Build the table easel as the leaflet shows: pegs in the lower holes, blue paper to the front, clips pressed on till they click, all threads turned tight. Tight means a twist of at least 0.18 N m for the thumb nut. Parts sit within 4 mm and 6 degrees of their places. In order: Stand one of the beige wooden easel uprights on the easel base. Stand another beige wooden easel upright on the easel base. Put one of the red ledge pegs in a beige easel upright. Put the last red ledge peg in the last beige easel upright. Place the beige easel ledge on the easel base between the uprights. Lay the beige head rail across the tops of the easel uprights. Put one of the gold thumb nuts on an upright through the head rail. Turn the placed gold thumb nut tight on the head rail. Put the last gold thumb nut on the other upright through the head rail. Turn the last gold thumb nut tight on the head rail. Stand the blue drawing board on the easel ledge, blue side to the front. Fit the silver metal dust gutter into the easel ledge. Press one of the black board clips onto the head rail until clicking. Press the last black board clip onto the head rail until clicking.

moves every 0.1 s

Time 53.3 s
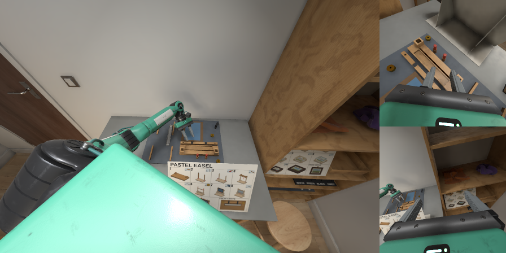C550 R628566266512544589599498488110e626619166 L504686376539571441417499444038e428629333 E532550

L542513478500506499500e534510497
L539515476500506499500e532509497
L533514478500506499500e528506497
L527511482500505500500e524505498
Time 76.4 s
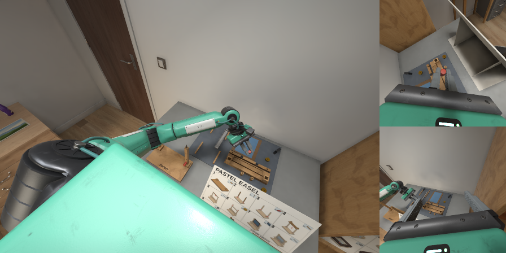C550 R628566266512544589599498488110e626619166 L571646330554573458416539461013e452626339 E532550

L469461504510501492500e467491508
L468466504509501493500
L471472503508501494500
L476480502506501496500
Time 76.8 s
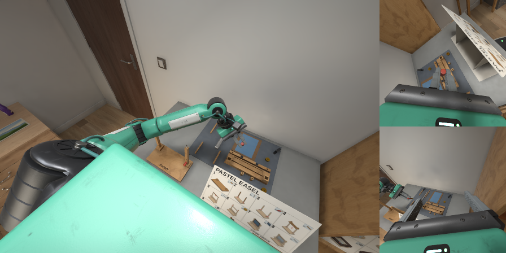C550 R628566266512544589599498488110e626619166 L559631332561572468421552468013e438623342 E532550

L483487502504500497500
L491494501502500498500
L496498500
hold
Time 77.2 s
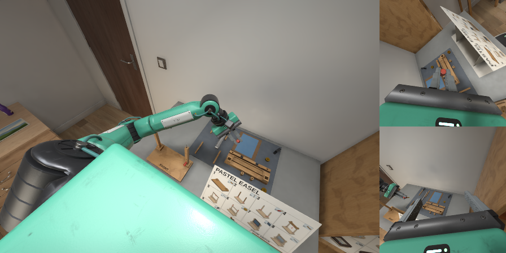C550 R628566266512544589599498488110e626619166 L554628332563572470423556470013e433621342 E532550

hold
B499503500
B495511500
B490522500
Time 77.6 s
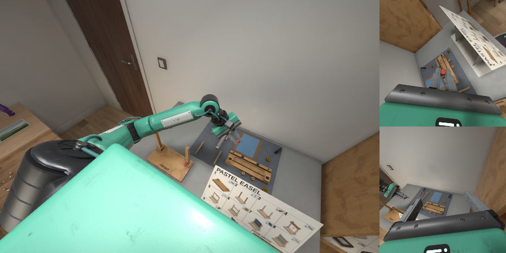C550 R627567266512544589599498488110e625619166 L554628332563572470422555470013e432621342 E532550

B485533500
B480543500
B477551500
B475555500
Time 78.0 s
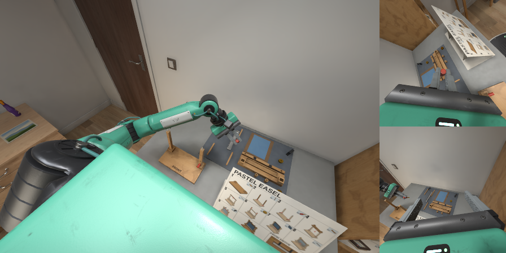C550 R627566266512544589599497488110e630619166 L554628332563572470423556470013e435621341 E532550

B474557500
B474557500
B475555500
B477549500
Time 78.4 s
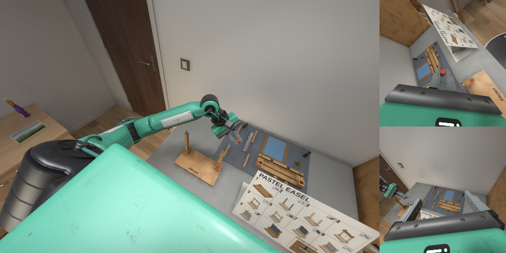C550 R628566266512544589599497488110e629619166 L555628332563572470423556470013e436621341 E532550

B481542500
B485533500
B490522500
B496510500
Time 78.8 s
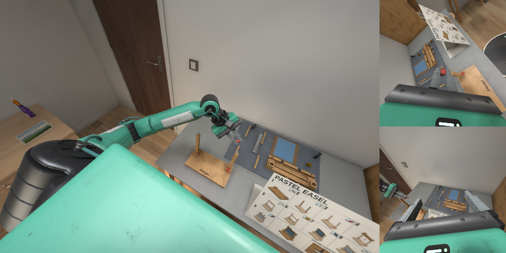C550 R628566266512544589599497488110e629619166 L555628332564571470423556470013e435621342 E532550

hold
hold
hold
hold
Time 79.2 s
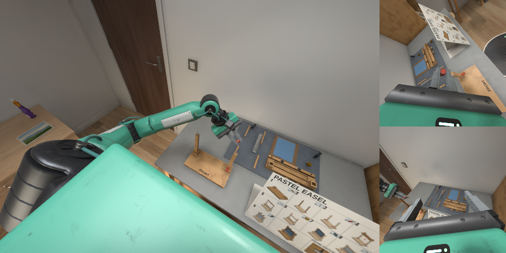C550 R628567266512544589599498488110e625619166 L554628332563572470422556470013e432621342 E532550

hold
hold
hold
hold
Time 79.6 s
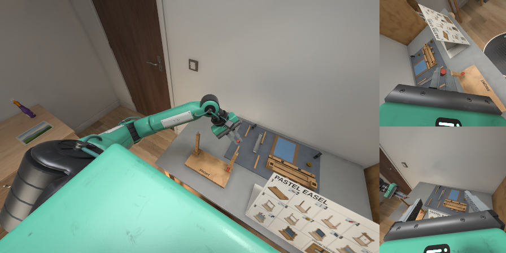C550 R628566266512544589599498488110e626619166 L554628332563572470423556470013e433621342 E532550

hold
L493498500501500499500
L486496501503500498500
L475495503505500497500
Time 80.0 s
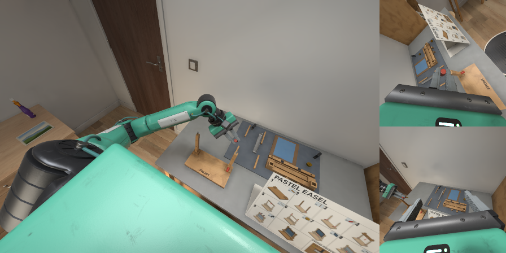C550 R628566266512544589599498488110e626619166 L551627333565571473424558472013e430621342 E532550

L465496505508500496500
L456500507510500494500
L451506508511500493500
L451514509512500494500
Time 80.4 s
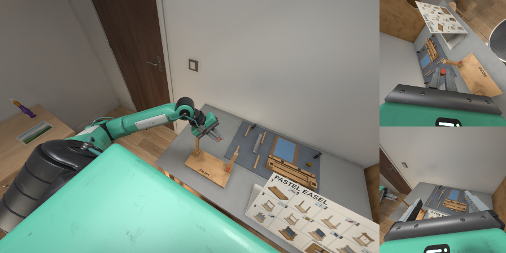C550 R628566266512544589599498488110e626619166 L535628336570569482429567480013e407615336 E532550

L455522509513500494500
L460530510513500494500
L464536509512500495500
L468541510513500496500
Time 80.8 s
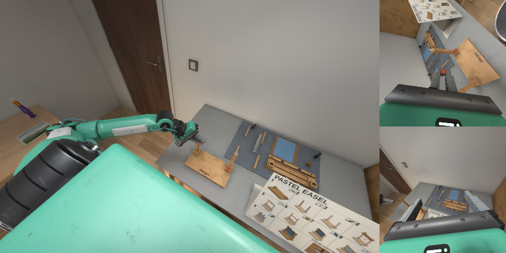C550 R628566266512544589599498488110e626619167 L516642341576564496435576495013e385605326 E532550

L473544510513499496500
L477546509513499496500
L481548509513499496500
L486549509513499496500
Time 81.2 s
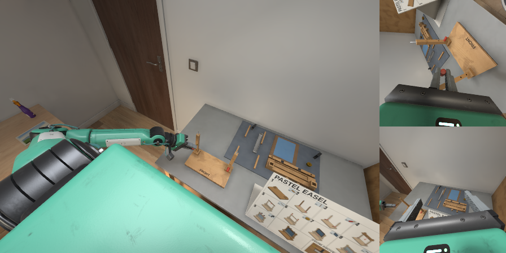C550 R628566267512544589599498488110e627619167 L508660345580560507440580508013e377603318 E532550

L489550509513499496500
L492550509514498497500
L494551508514498498500
L497550508513498498500
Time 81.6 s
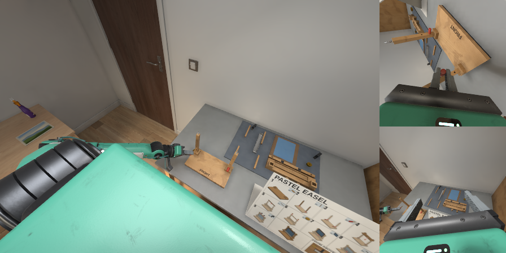C550 R628566267512544589599498488110e627619167 L504682348583552520444580523013e379613311 E532550

L500546509512498498500
L502537510509498499500
L503526509507499499500
L503515507
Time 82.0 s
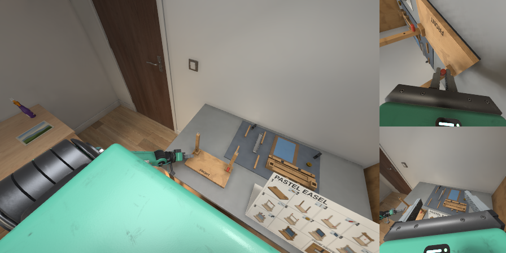C550 R628566267512544589599498488110e627619167 L505700353584546530446577534013e387622309 E532550

L502506505502499500500
L501501503
L500499500500500500500
hold
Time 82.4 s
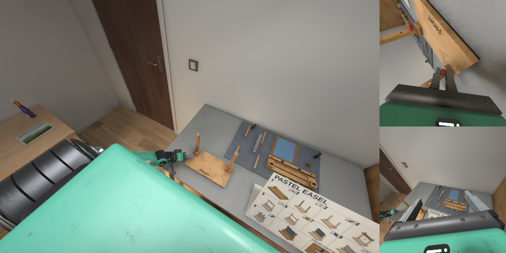C550 R628566267512544589599498488110e626619167 L506701354583546530445576534013e388623310 E532550

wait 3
L500499499
hold
hold
L500499499
hold
hold
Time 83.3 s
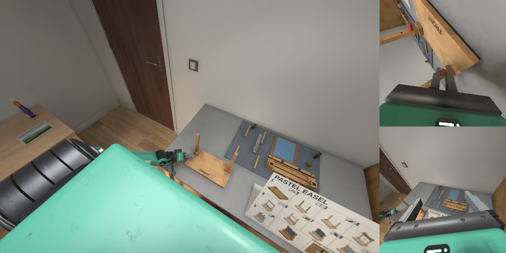C550 R628566267512544589599498488110e626619167 L506701354583546530445577534013e388623309 E532550

L501500501
L502500503
L503499504
L502499503
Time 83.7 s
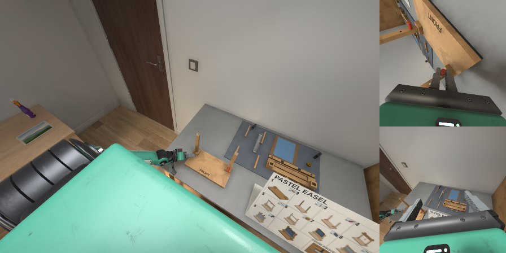C550 R628566267512544589599498488110e626619167 L507701355583546530445577534013e389623311 E532550

L502500503
L501500503
L502499503
L502499504
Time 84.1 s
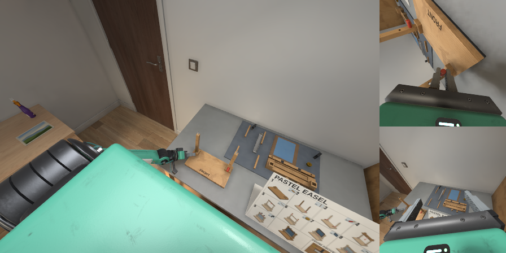C550 R628566267512544589599498488110e626619167 L508701357583546530445577534013e390623312 E532550

L503499504
L502499503
hold
hold
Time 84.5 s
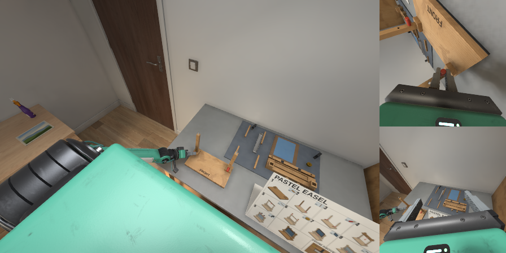C550 R628566267512544589599498488110e626619166 L509701358583546530445576534013e391623314 E532550

hold
L501499501
L503499504
L504499506
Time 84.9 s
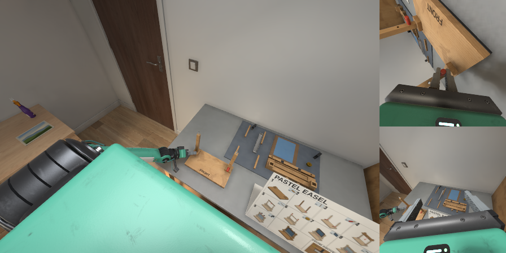C550 R628566267512544589599498488110e627619167 L510701360583546530445577534013e392624314 E532550

L505499508
L504500506
L502499504
L501499501
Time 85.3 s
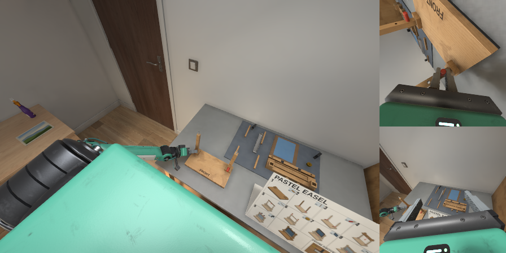C550 R628566267512544589599498488110e626619167 L511701362583546530445577534013e394623317 E532550

hold
hold
hold
L500500500500500500523
hold
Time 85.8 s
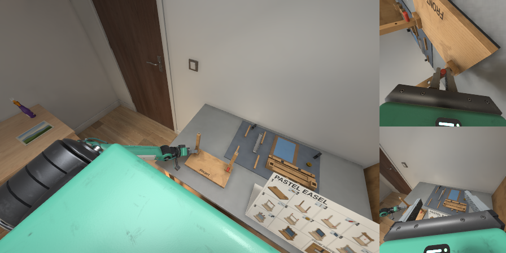C550 R628566267512544589599498488110e627619167 L511701362583546530445577534016e394623317 E532550

hold
hold
L498500500
L496498499
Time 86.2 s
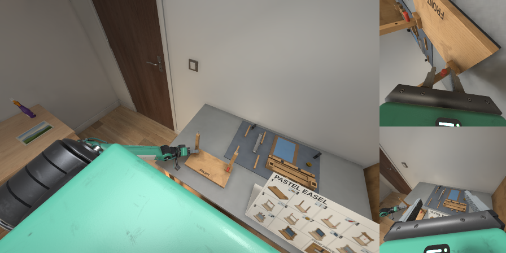C550 R628566267512544589599498488110e626619167 L511701362583546530445577534035e394623318 E532550

L492496497
L487492494
L483487493499499500500
L482480493497498500500
